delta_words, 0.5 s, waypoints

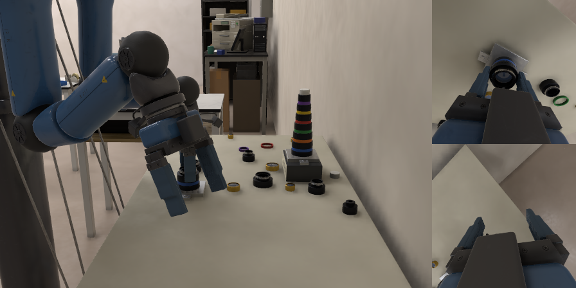R -31 273 620, 35 91 -24, -56 0 -83, 94. L -82 428 1116, 0 100 0, -23 0 97, 60. Base. Camera 480, 0 30 95, 100 1 0

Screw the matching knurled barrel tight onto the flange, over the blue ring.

R right 0 tipaway 0 L right 0 cw 8 close 11 B500500500
